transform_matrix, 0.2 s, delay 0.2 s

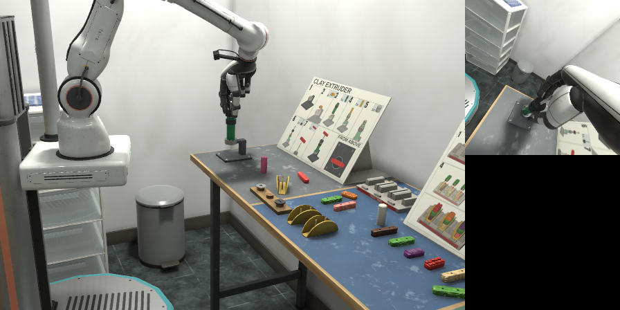R 537 164 176, 0 0 -100, -16 99 0, 43, tips 21 34 177, 34 98 178, 9 99 178, -14 57 94, -31 56 84. Base. Camera 278 -1434 549, 15 94 -32, 99 -16 1
matrix: -0.986 -0.164 0.004 0.537 -0.164 0.986 0.001 0.164 -0.004 0.000 -1.000 0.176; gripper: 0.043; thumb: 0.021 0.034 0.177; index: 0.034 0.098 0.178; middle: 0.009 0.099 0.178; ring: -0.014 0.057 0.094; little: -0.031 0.056 0.084
base: 0.000 0.000 0.000

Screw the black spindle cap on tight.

matrix: -0.987 -0.159 -0.008 0.536 -0.159 0.987 -0.001 0.164 0.008 0.001 -1.000 0.176; gripper: 0.035; thumb: 0.021 0.039 0.177; index: 0.034 0.093 0.178; middle: 0.009 0.094 0.178; ring: -0.014 0.057 0.093; little: -0.030 0.056 0.084
